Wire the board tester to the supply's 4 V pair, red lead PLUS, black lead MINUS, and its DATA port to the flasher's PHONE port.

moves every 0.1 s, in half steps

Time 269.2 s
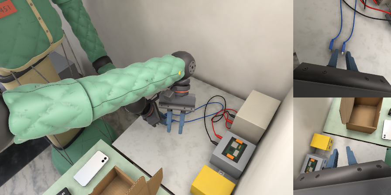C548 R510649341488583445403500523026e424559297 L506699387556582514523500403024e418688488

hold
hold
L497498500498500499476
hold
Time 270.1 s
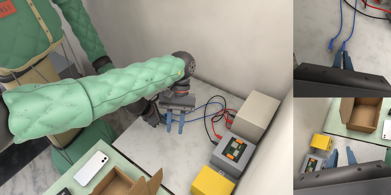C548 R510649341487583445403500523026e424559297 L506700387556582513523500403008e418688488

R501500513500508500500 L499476502
R503502522500512500500 L500462500491500498500
R506502532500518500500 L502452501481500496500
R510504544500526500500 L504448501463500490500e477506518
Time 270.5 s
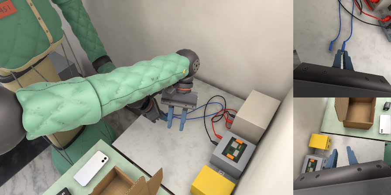C548 R511649346482583447406500533029e427561300 L506692387558582506523490403008e417688488

R513508557500532500500e547514554 L507450500448500486500e458508536
R515510571500540500500e556504569 L508456499435500484500e446508552
R517508577500544500500e559496576 L507460500430500483500e445506561
R518514583500548500500e558508580 L507464500427500481500e441506563
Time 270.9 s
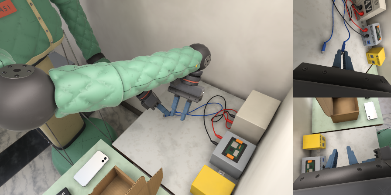C548 R515652360467583455419500559029e436562312 L508683387566569470520446418008e406690499

R521512585501550498500e552520578 L509464502427502481500e440502560
R520512584501552498500e549516578 L509464502427502481500
R520510584501554498500e545516578 L507462500427500481500
R519506579500552500500e535528568 L504462501429500482500e441498526
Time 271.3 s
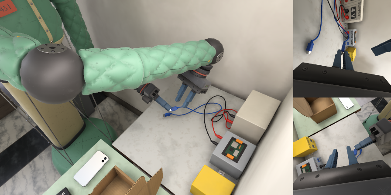C548 R520655378453583470447500585029e446563326 L510676387573537442511411456008e392690510

R516506569501548498500e527540555 L504462505430500483500
R511510556501542498500 L502468507442500484500
R504512545501536498500 L502470504452500487500
R493522532502524501500 L500482503467500491500
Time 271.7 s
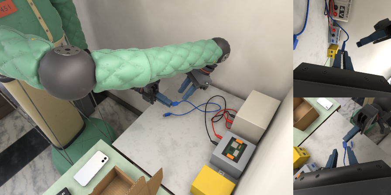C548 R522657389447583483471500596029e449570334 L511671388575508434502401490008e381689512

R489526519500514500500 L500488503479500495500
R487522508500508500500 L499492502490500497500
R488512499
R492504497
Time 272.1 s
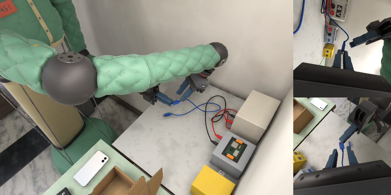C548 R520662391446583487478500597029e449574334 L512669389575500434500400500008e379689511

R494500498
hold
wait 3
L495498496
R494496498 L496496495
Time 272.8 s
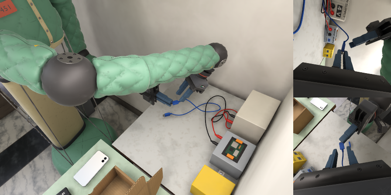C548 R520662391446583487477500597029e448574334 L511669389575500433500400500008e379689511

hold
hold
hold
R494504498
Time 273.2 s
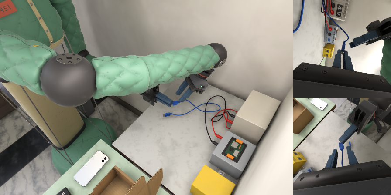C548 R520662391446583487477500597029e448574333 L511669388575500433500400500008e379689511

R488510496
R482520494
R480524493
R480522493e497514500
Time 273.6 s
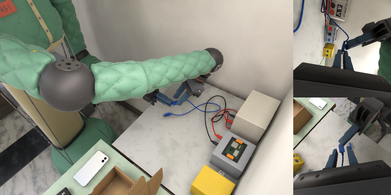C548 R516667390446583487477500597029e447576331 L511669388575500433500400500008e379689511

R486514495
R491504498
hold
hold
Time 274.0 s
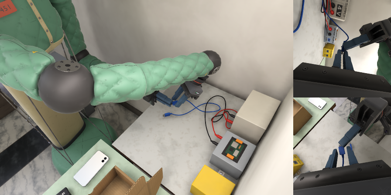C548 R515669389446583487477500597029e447577331 L511669388575500434500400500008e379689511

R498498499501500498471
hold
hold
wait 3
L496498499500500500516
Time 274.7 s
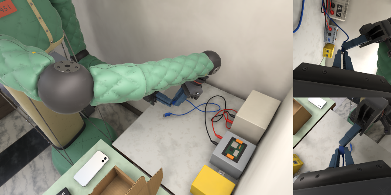C548 R515669389446583488477500597016e446577330 L511669388575500434500400500008e379689511

hold
hold
hold
L493496502
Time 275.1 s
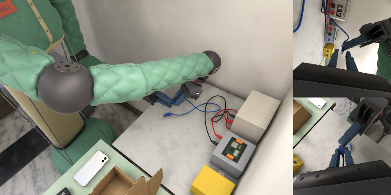C548 R515669389446584488477500597016e446577330 L511669388575500434500400500024e379689510

L484496508
L475498514
L473498517503500500500
R497492498500498500500 L478496523509496502500
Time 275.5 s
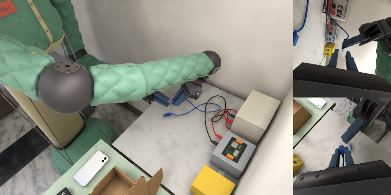C548 R515669389446583488477500597016e446577330 L507669391575500434500400500024e375689513

R499488494500494500500 L489500532519492504500
R501490488500482500500 L501502543533486509500
R504496478500468500500 L512502558548480516500
R507506468500450500500 L514504575561474522500e505506464
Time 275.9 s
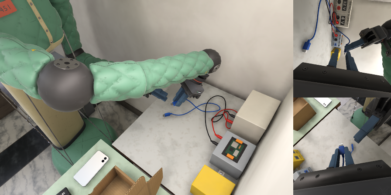C548 R516668388447583483469500595016e447575331 L507670398579515440505402483024e371688513

R512514457497436500500e513484519 L516504586567472527500e518510449
R516518455497428500500e511482518 L515504588567472530500e535512436
R520520450498422499500e507482510 L515500591567470534500e554512430
R518522451500422500500e503482500 L509500582557472534500e561508431
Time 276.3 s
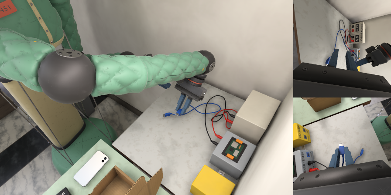C548 R520672378463583458425500566016e449571333 L511672418580556477534427441024e376690503

R521522451500420500500e499480494 L506498569549476531500e560506435
R522518454500422500500e495480486 L503498550537482525500e551504451
R520518455498422499500e491480478 L501496533523488517500e541502465
R522516457498422499500e487480473 L500496517513494509500
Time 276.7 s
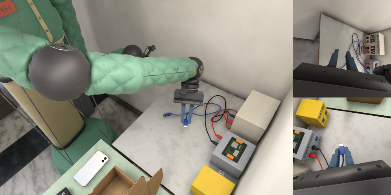C548 R525677368491583444401500515016e447564329 L512672429569572504553452430024e384690495

R521516461500424500500e482480467
R521516461500422500500e476492458
R522516459498420499500e462514440
R526522457501422498500e457524436 L497498500
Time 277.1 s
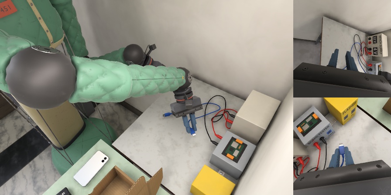C548 R530681360522582447408499460016e442561319 L512672430568573506555455430024e386691494

R530530455501428498500e450546433
R536532455500442497500e460548450
R535540459500462497500
R535530469501478498500
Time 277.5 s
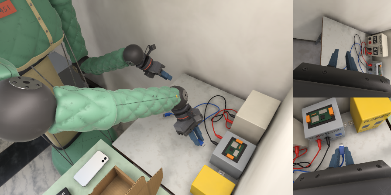C548 R538688350542582461433500426016e434568309 L512672430568573506555455430024e385691494

R521524481
R510512490500498500500
R502502497 L497496500
hold
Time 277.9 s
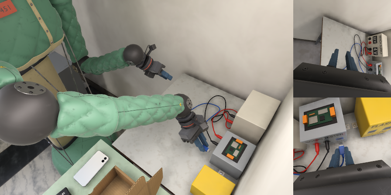C548 R541692348544582463436500423016e434571310 L512672430568573506555455430024e385691494

hold
hold
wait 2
R499498502 L500498503
R500498503
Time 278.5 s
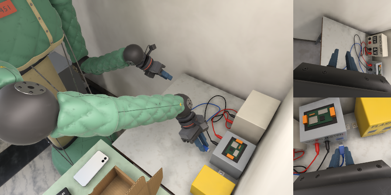C548 R541692348544582463436500423016e434571310 L512672430568573506555455430024e386691494

hold
hold
hold
R498496499
R501496496
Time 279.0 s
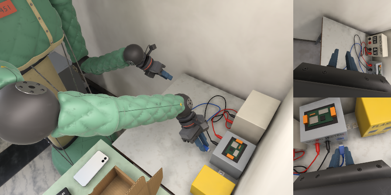C548 R542692348544582463436500423016e434571310 L512672430568573506555455430024e386691494

R502496494
R503496492
R503496492
R505496494
